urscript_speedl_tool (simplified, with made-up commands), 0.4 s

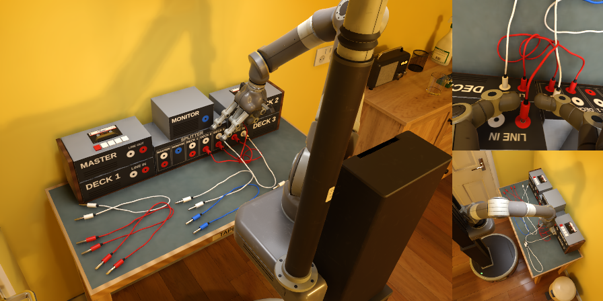R 104 851 1204, -15 98 11, -78 -5 -62, 18, tips 0 -22 158, 30 124 157, 0 19 160, -30 125 157. Camera 996, 3 63 78, 100 -4 0

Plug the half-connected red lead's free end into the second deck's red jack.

speedl(in_tool([-0.005, 0.001, 0.001, 0.00, 0.00, 0.00]), a=5)
rq_move(246)
set_thumb([0.000, 0.017, 0.000])
set_index([0.000, 0.000, 0.000])
set_middle([0.000, -0.022, 0.000])
set_ring([0.000, 0.000, 0.000])
